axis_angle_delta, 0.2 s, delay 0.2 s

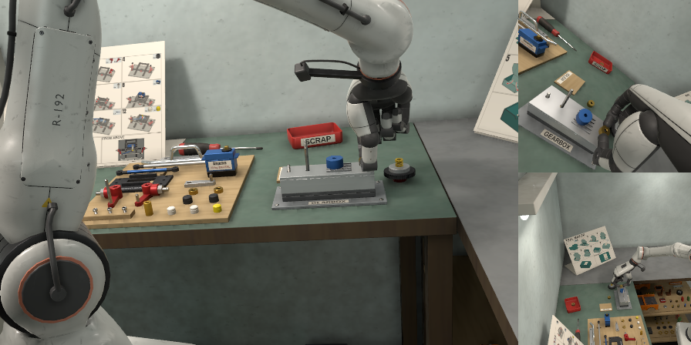R 556 -284 54, 2 0 -100, 98 19 2, 5, tips 25 48 154, 26 85 156, 9 65 89, -14 61 79, -31 60 72. Base. Camera -377 -433 400, 88 33 -34, 31 -94 -11

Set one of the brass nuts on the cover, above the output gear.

position: 0.0 0.0 0.0; gripper: 1.2; thumb: 0.0 -0.5 0.0; index: -0.1 0.5 0.0; middle: 0.0 0.0 0.0; ring: 0.0 0.0 0.0; little: 0.1 0.0 0.1
base: 0.0 0.0 0.0
